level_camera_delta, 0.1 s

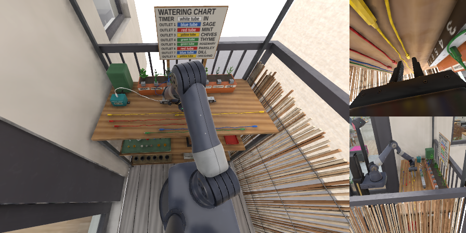R 119 650 538, 70 71 6, -8 0 100, 26. Base. Camera 697, 0 81 58, 100 0 0

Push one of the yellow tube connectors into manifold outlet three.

R510507501500500500492 B500500500
